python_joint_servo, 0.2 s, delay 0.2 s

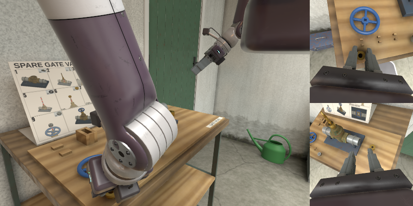R joints 26 -6 81 98 116 41 9, 390 -201 235, 61 36 -71, 52 -85 1, 35. L joints 55 60 54 88 126 50 -28, 310 305 37, 60 -21 -77, -34 -94 0, 24. Torso joints 866. Base. Camera 46 492 297, 60 -75 -26, -78 -63 2
right.servo_j([0.452, -0.113, 1.411, 1.706, 2.022, 0.720, 0.163])
right.gripper.move(0.035)
left.servo_j([0.958, 1.043, 0.941, 1.540, 2.199, 0.866, -0.496])
left.gripper.move(0.024)
torso.move(0.866)
base.move(0.000, 0.000, 0.000)

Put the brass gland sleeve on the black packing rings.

right.servo_j([0.453, -0.111, 1.411, 1.705, 2.020, 0.720, 0.164])
left.servo_j([0.898, 0.897, 0.951, 1.663, 2.209, 0.852, -0.486])
left.gripper.move(0.014)
